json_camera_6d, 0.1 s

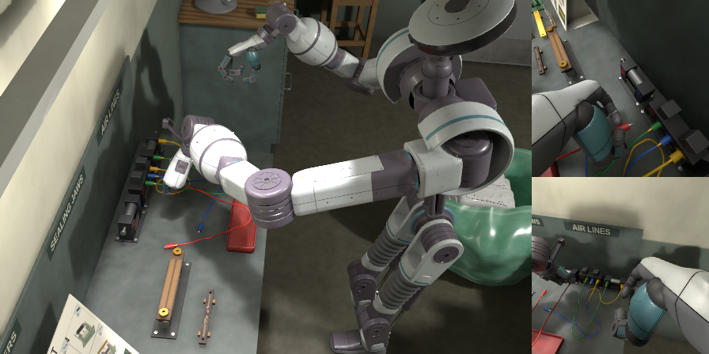R -94 -317 1990, -12 95 30, -99 -14 7, 11, tips 24 36 133, 26 81 135, 9 54 93. L -310 16 1932, -27 27 92, 25 -91 34, 1, tips 24 -41 134, 27 -70 135, 9 -56 78. Base. Camera 1464, 5 -73 -68
{"right": {"position": [-0.094, -0.317, 1.990], "rotation": [-0.111, 0.283, -0.953, -0.987, -0.144, 0.072], "gripper": 0.011, "thumb": [0.024, 0.036, 0.133], "index": [0.026, 0.081, 0.135], "middle": [0.009, 0.054, 0.093]}, "left": {"position": [-0.310, 0.016, 1.932], "rotation": [-0.931, -0.322, -0.174, 0.251, -0.907, 0.339], "gripper": 0.001, "thumb": [0.024, -0.041, 0.134], "index": [0.027, -0.070, 0.135], "middle": [0.009, -0.056, 0.078]}, "base": [0.000, 0.000, 0.000]}

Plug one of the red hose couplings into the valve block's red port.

{"right": {"position": [-0.094, -0.317, 1.990], "rotation": [-0.111, 0.281, -0.953, -0.987, -0.144, 0.072], "gripper": 0.011, "thumb": [0.024, 0.036, 0.133], "index": [0.026, 0.081, 0.135], "middle": [0.009, 0.054, 0.093]}, "left": {"position": [-0.335, 0.037, 1.957], "rotation": [-0.935, -0.220, -0.277, 0.125, -0.938, 0.323], "gripper": 0.000, "thumb": [0.029, -0.069, 0.116], "index": [0.033, -0.045, 0.117], "middle": [0.009, -0.055, 0.078]}, "base": [0.000, 0.000, 0.000]}
